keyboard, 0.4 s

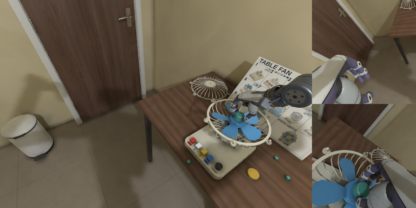R 328 447 403, 0 100 0, -40 0 92, 26, tips 15 25 124, 23 66 125, 5 66 125, -11 43 56, -22 42 51. L -403 212 223, 1 100 0, -18 0 -98, 26, tips 15 -26 124, 24 -67 126, 6 -67 125, -10 -40 66, -22 -39 59. Base. Head 10 44. Camera 638, 0 69 72, 100 0 0

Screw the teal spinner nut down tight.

R> w1 e39 x15
